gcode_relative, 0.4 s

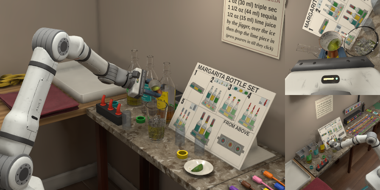R 684 339 183, 91 -9 -42, -38 -61 -70, 31. Base. Camera 23 -1228 865, 33 86 -38, 93 -36 0

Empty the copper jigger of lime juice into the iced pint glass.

G91 G1 X1.7 Y1.4 Z4.1 A13.9 B-8.3 C-1.2 S28.6
